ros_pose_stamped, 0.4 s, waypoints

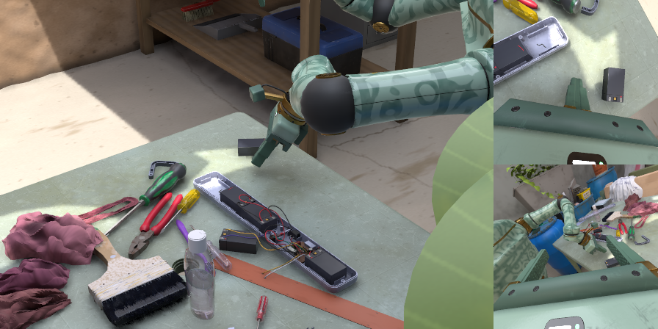R 551 -143 287, -15 98 -16, 97 11 -22, 110. L 583 96 30, 53 4 -85, 7 -100 -1, 0. Camera 351 1453 870, 16 -84 -53, -99 -17 -3
right_pose: {position: {x: 0.5510, y: -0.1430, z: 0.2874}, orientation: {x: -0.559, y: -0.518, z: -0.363, w: 0.536}}
right_gripper: {position: 0.1100}
left_pose: {position: {x: 0.5833, y: 0.0962, z: 0.0299}, orientation: {x: -0.961, y: -0.031, z: -0.276, w: 0.012}}
left_gripper: {position: 0.0000}

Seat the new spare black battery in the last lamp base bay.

right_pose: {position: {x: 0.5508, y: -0.1429, z: 0.2875}, orientation: {x: -0.559, y: -0.519, z: -0.364, w: 0.535}}
left_pose: {position: {x: 0.5873, y: 0.0839, z: 0.0513}, orientation: {x: -0.961, y: -0.035, z: -0.275, w: 0.013}}
left_gripper: {position: 0.0318}
